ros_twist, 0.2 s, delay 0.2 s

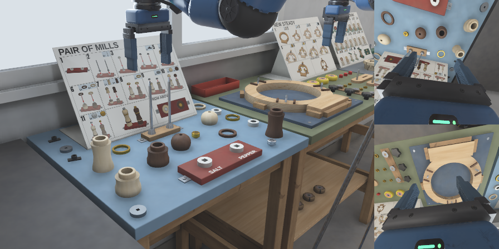R 447 -577 228, 0 0 -100, 0 100 0, 94. L 574 162 243, 0 0 -100, 0 100 0, 94. Base. Camera -92 695 422, 66 -65 -38, -70 -71 0

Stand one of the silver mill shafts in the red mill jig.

right_twist: {linear: {x: 0.000, y: 0.000, z: 0.000}, angular: {x: 0.00, y: 0.00, z: 0.00}}
right_gripper: {position: 0.094}
left_twist: {linear: {x: 0.000, y: 0.000, z: 0.000}, angular: {x: 0.00, y: 0.00, z: 0.00}}
left_gripper: {position: 0.094}
cmd_vel: {linear: {x: 0.026, y: 0.002}, angular: {z: -0.05}}
